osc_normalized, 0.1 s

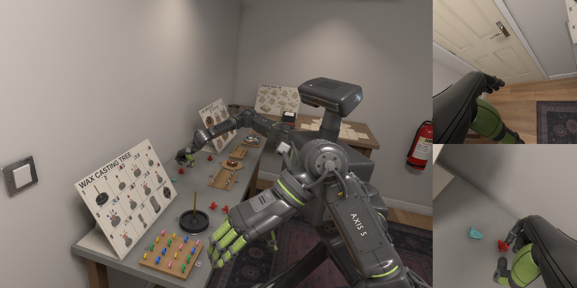R 465 -461 73, -7 -9 -99, 77 -64 1, 15, tips 17 26 106, 17 68 108, 6 44 74, -10 40 66, -22 39 59. L 428 390 360, 1 0 -100, -100 -1 -1, 96, tips 15 12 123, 21 -106 124, 4 -106 125, -13 -107 122, -28 -104 102. Base. Camera 574 741 736, -20 -90 -40, -98 19 7

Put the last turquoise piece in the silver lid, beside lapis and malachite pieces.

[0.050, 0.006, -0.001, 0.001, 0.001, 0.028, 0.69, 0.000, 0.000, 0.000, 0.000, 0.000, 0.000, 0.000, 0.000, 0.000, 0.000, 0.000, 0.000, 0.000, 0.000, 0.000, -0.003, -0.003, 0.002, 0.000, 0.000, 0.000, -1.00, 0.000, 0.000, 0.000, 0.000, 0.000, 0.000, 0.000, 0.000, 0.000, 0.000, 0.000, 0.000, 0.000, 0.000, 0.000, 0.000, 0.000, 0.000]
